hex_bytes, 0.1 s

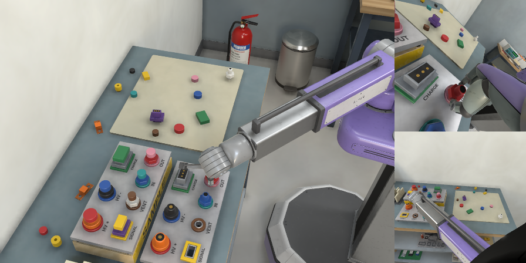R 57 1032 795, 0 100 0, 18 0 98, 17, tips 17 21 122, 15 74 123, 7 33 70, -8 29 66, -17 31 57. Base. Camera 1086, 1 72 69, 100 -1 0

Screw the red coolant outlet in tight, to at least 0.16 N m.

800800800800800800B4D80080080080081180080080781C7FA8068207FF7F9827800800800
